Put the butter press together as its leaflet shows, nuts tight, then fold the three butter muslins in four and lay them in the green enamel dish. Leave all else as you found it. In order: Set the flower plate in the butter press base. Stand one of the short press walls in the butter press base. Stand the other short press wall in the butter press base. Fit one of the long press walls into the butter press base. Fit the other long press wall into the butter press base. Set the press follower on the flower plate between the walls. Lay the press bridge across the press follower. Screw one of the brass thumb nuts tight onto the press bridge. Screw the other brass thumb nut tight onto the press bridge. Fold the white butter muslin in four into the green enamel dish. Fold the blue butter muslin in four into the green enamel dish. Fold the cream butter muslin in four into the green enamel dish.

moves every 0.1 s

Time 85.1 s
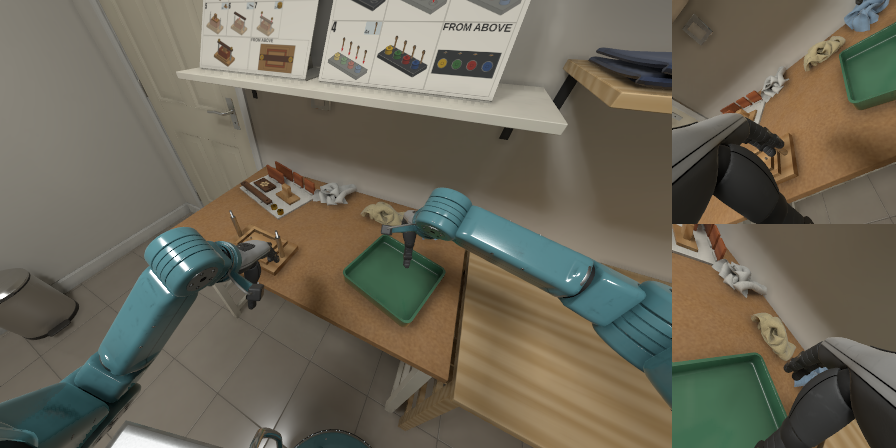C543 R544608347500600500518500598096t515488623i521606624m504606625e597568277 L459606320500600500482500402096t515512623i521394624m504394625e408604264 E511543

hold
B500502499
B502507497
B503513494
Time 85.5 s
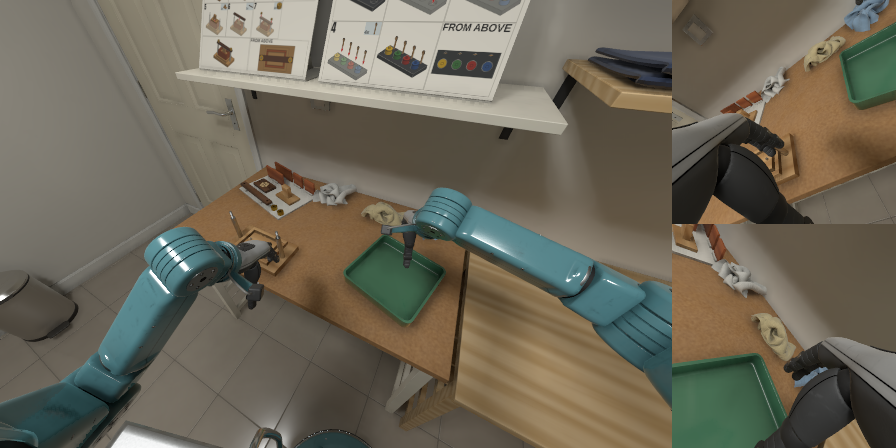C543 R544608347500600500518500598096t515488623i521606624m504606625e597568277 L459606320500600500482500402096t515512623i521394624m504394625e409604264 E511543

B505520491
B506526488
B508532485
B510538482
